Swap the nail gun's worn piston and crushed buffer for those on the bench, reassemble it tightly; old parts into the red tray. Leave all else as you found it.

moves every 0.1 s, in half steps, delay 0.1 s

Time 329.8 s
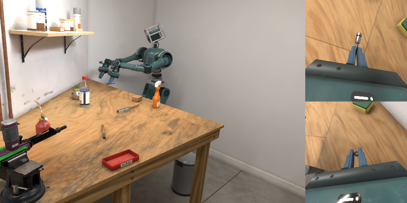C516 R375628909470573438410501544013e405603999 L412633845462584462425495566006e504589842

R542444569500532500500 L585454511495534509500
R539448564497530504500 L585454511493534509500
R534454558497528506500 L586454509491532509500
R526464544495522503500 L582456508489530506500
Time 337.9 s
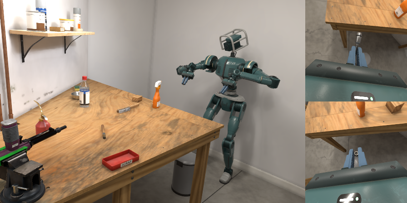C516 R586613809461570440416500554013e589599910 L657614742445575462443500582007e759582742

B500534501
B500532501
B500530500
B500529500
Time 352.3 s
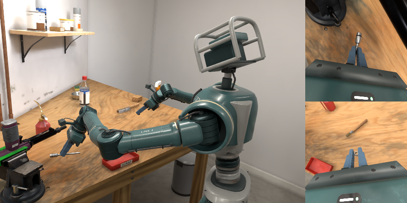C516 R487614585430570517524500597013e584599616 L408643496456588480457499590007e472592444

L482552499498486502500
L494542499
L498524500
hold
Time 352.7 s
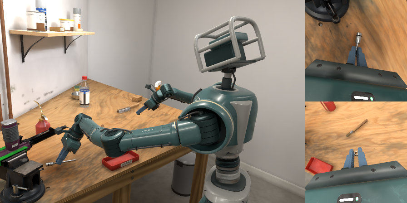C516 R487613585430570517524500597013e585599616 L406652495457587476451500587007e474595450

L500502502
hold
hold
hold
L502502500
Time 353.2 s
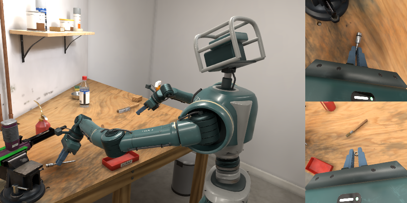C516 R487613585430570517524500597013e585599616 L405653496457587476452500588007e474595450

L500506500
L500506500
L500506500
L500506500
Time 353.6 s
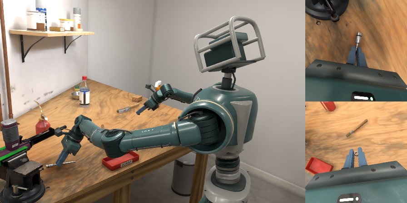C516 R487613585430570517524500597013e585599616 L406654496457587476452500588007e474596450

L500506500
L500504500
L500504500
L500504500
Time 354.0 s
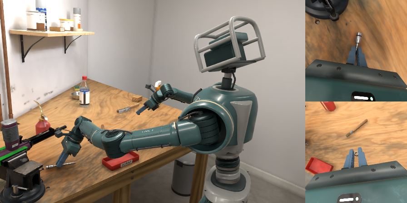C516 R487613585430570517524500597013e585599616 L406655495457587476452500588007e474596450

L500506500
L500506500
L500504500
L500504500
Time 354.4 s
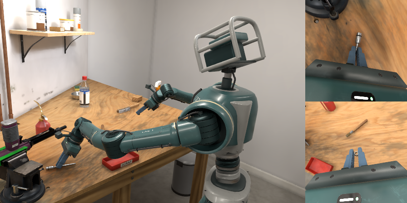C516 R487613585430570517524500597013e585599616 L406656495457587476452500588007e474597450

L500506500
L500506500
L500500500
hold
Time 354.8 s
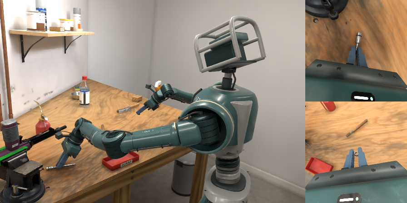C516 R487613585430570517524500597013e585599616 L406657496457587476452500588007e474597451

hold
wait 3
R512506516500500498500 L500500500500500500518
R523512536501498496500 L502496500
R536520556499496494500 L506478503
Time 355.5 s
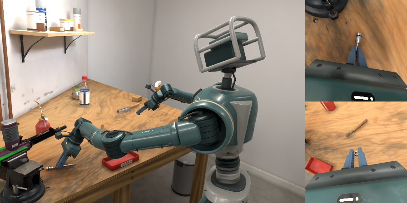C516 R489614587431570517524500597013e589597617 L405657495457587476452500588014e474597450

R546526570499498494500 L509458505
R553528577499500494500 L515440510500506498500
R557528581499500496500 L522430517501516492500
R556528585498502498500 L534430529504536484500
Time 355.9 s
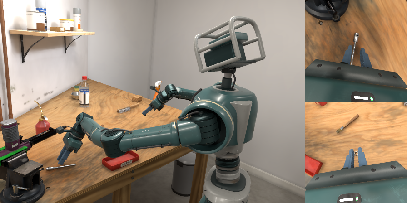C516 R499620601434574515522500597013e608588619 L408647497457588478455500589025e473592447

R554528585498504498500 L546436543507554477500
R554528583500506498500 L551440548510562475500
R554528583502508500500 L551442550513566478500
R551526580504508503500 L553442550515570482500
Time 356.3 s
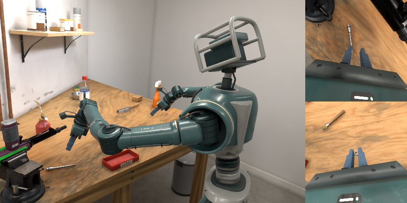C516 R510626619435575517526500597013e622575617 L417633506467594499492498600025e471588441

R546522572503508505500 L553442550516570486500
R534518556504506503500 L553442552520570491500
R524512540504506503500 L553440552521570493500
R513506520 L553438550523570497500
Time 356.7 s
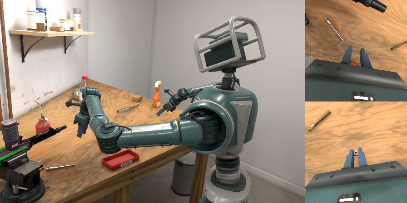C516 R519631634435572522531499595013e627567615 L430618519484594529548481586025e471585438

L553436550526570504500
L553438550527568508500
L553438550529568510500
L553436550532566513500
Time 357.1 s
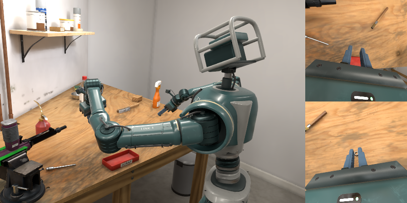C516 R520631635435572523532499595013e627567615 L440606528498587550580471552025e471585438

L553436548536564517500
L554436546537562522500
L554434546539560524500
L554436546541558524500
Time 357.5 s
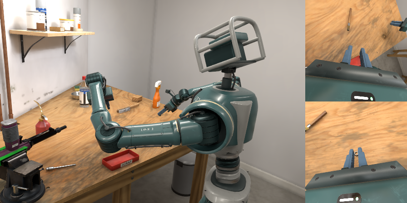C516 R520631634435572523532499595013e627567615 L451592538515571568597477503025e471586441

L548440544539552524500
L538452532531540521500
L527466522524528516500
L514484512513514508500
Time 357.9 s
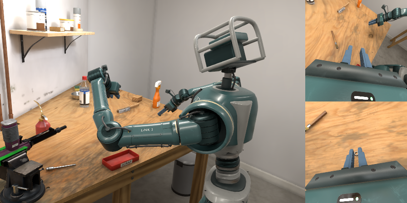C516 R520631635435572523532499595013e627567615 L460580546530556578594497466025e471588447

hold
L500500500
hold
B500500501
B500503509
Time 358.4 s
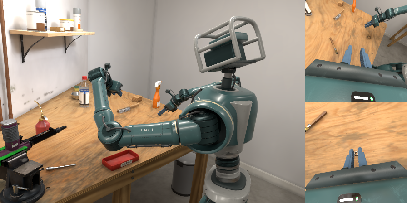C516 R520631634435572523532499595013e627567615 L462578547532553579593500462025e472588447

B501508524
B502514541
B503518555
B503521564
